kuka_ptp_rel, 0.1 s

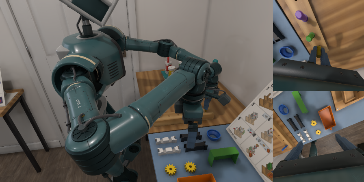R joints 95 65 -82 112 -84 100 -133, 412 -298 245, 0 0 -100, 0 -100 0, 110. L joints 79 9 -89 57 -99 83 24, 565 48 77, 0 1 -100, 43 90 1, 13. Torso joints 407. Base. Camera 324 -721 660, -13 84 -53, 99 11 -7

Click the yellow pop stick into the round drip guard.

R: PTP_REL {A1 0.02, A2 0.07, A3 0.02, A4 0.13, A5 0.02, A6 0.01, A7 0.05}
L: PTP_REL {A1 1.34, A2 0.55, A3 0.52, A4 1.25, A5 0.66, A6 1.39, A7 0.51}
L: GRIP(0.2)
